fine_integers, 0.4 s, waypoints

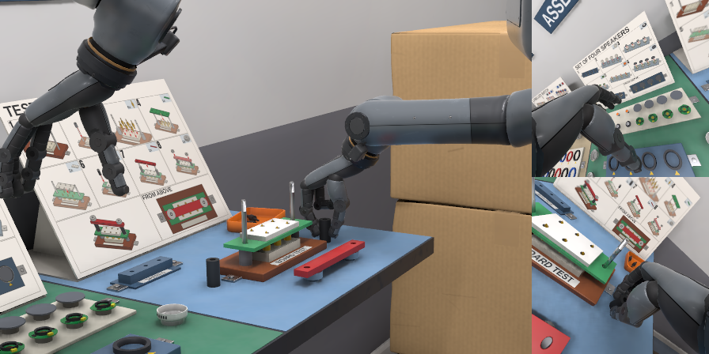R 399 -572 25, 0 0 -100, 94 -34 0, 14, tips 17 29 124, 25 59 125, 6 60 124, -13 40 67. L 605 -30 217, 0 0 -100, -100 1 0, 96, tips 17 13 122, 29 -106 123, 6 -107 125, -18 -107 121. Camera 181 862 419, 21 -96 -20, -98 -21 -3
39854,-57191,2486,25663,18039,13,1410,1697,2865,12360,2453,5864,12498,560,5987,12441,-1311,4026,6660,60543,-3013,21658,22104,-22296,-30,9600,1686,1263,12196,2906,-10597,12349,560,-10689,12459,-1799,-10703,12099

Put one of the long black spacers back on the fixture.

39855,-57222,3336,25664,18042,7,0,1797,3965,12060,2459,5722,12401,560,5453,12248,-1316,4032,6150,60551,-3024,21653,22117,-22284,-32,9600,1684,1263,12196,2906,-10597,12349,560,-10689,12459,-1799,-10703,12099
